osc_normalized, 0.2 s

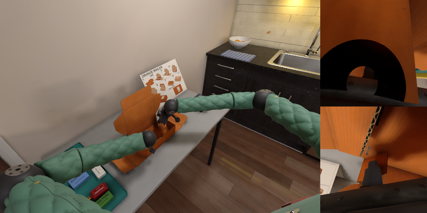R 896 21 55, 47 20 -86, -75 60 -27, 0. L 805 234 39, 65 26 -71, -37 93 0, 2. Base. Camera 130 330 816, 73 -31 -61, -41 -91 -4

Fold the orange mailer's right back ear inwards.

[0.037, 0.113, 0.001, 0.172, 0.128, -0.394, 1.00, 0.000, 0.003, -0.001, -0.004, 0.001, 0.000, 1.00, 0.000, 0.000, 0.000]
